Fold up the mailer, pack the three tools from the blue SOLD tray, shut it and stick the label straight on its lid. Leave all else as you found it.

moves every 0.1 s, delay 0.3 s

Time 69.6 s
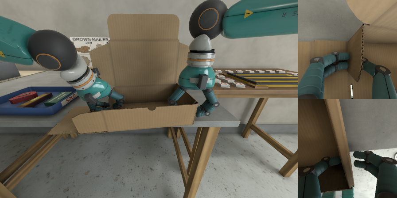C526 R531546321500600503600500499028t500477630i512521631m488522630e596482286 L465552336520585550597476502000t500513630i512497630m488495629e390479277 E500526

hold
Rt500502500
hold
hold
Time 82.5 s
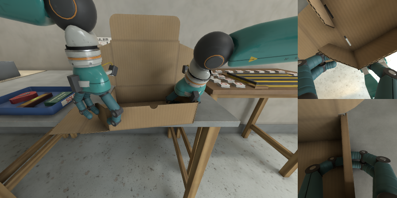C526 R530551344494583555599500510005t500490628i512511630m488512630e599488282 L468545310499600506582504443047t500533630i512468631m488468631e400470285 E500526

L535501505500495499500
L533502502500479498500
L527501500500470498500i500501500
L520501500500470498500
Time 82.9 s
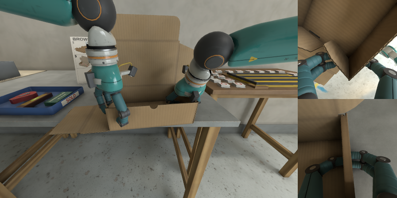C526 R530551344494583555599500510005t500490628i512511630m488512630e599488282 L479545313499600505570505428047t500533630i512468631m488468631e409470289 E500526

L516501500500475499500
L509502500500485499500
L503499501500496499500m500502500
L498488502500506500500
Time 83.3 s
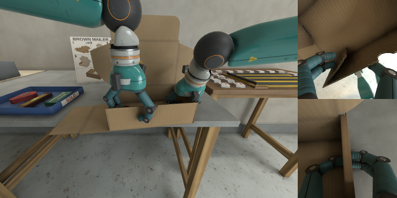C526 R530551344494583555599500510005t500490628i512511630m488512630e599488282 L488545312499600505592503462048t500533630i512468631m488467631e417473292 E500526

L494475502500512501500t500500499m500503499
L486467502499509499500m500503499
L478467503498500497500
L473476503498486494500
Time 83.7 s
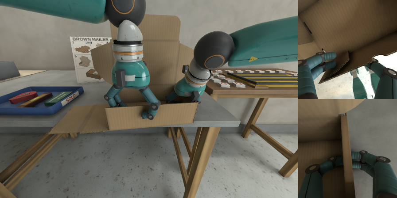C526 R530551344494583555599500510005t500490628i512511630m488512629e599488282 L487539312499600506591503458048t500533630i512468631m488468631e416470292 E500526

L471488502498475493500m500499500
L470494502497469492500e464495481
L471494503497468492500e465494479
L471494503498468492500e467495477
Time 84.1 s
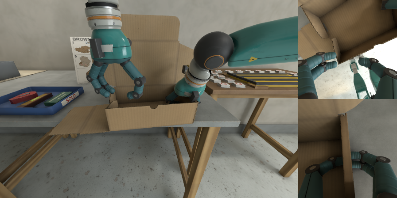C526 R530551344494583555599500510005t500490628i512511630m488512629e599488282 L477529313506600505596495473047t500533629i512468631m488470630e403464287 E500526

L471494502498469492500e467495475
L471494502498469492500
L471494502497469492500
L476494502498474493500
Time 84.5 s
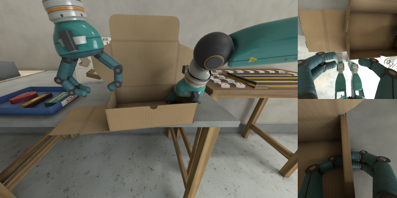C526 R530551344494583555599500510005t500490628i512511630m488512629e599488282 L465526313516599507597483520047t500533629i512468631m488469630e389462277 E500526

L481496502498480494500
L490498502499488497500
hold
hold
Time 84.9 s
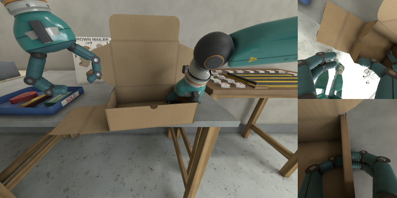C526 R530551344494583555599500510005t500490628i512511630m488512629e599488282 L454523313522597512579475556047t500533629i512468631m488469630e379460267 E500526

hold
L492505497495490497500t500503506i500491511m500491512
L484509492491478493500t500511514i500486515m500486516
L479511488489471491500t500514515
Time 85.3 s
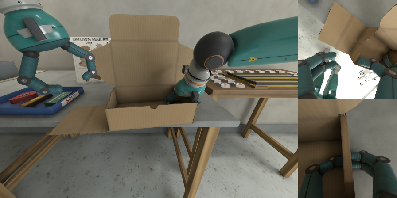C526 R530551344494583555599500510005t500490628i512511630m488512629e599488282 L453523313522597513577475559047t500533629i512468631m488469630e378460266 E500526

L478511487488468491500i500493506m500492506
L477512487487467490500m500497502
L477512486487467490500e484491469
L476512486487467490500i500499501e486488469
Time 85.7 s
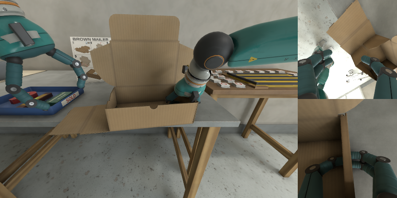C526 R530551344494583555599500510005t500490628i512511630m488512629e599488282 L446526308529595509545478587075t500546645i512454645m488454646e371459257 E500526

L477512487487467490500t500501500
L479515487486467490500
L482515490486467490500
L489521495484468491500
